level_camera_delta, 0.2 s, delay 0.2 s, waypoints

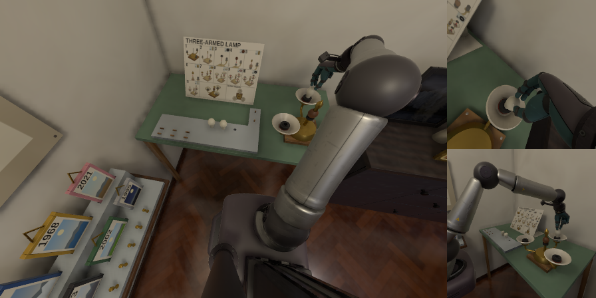R 430 455 609, 0 100 0, 3 0 100, 17, tips 15 29 124, 24 60 126, 6 62 125, -10 41 66, -21 39 60. Base. Camera 1427, 0 87 50, 100 0 0

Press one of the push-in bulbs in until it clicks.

R499501500500500500492t500505500i500497500m500495500r500500500l500500500 B500500500
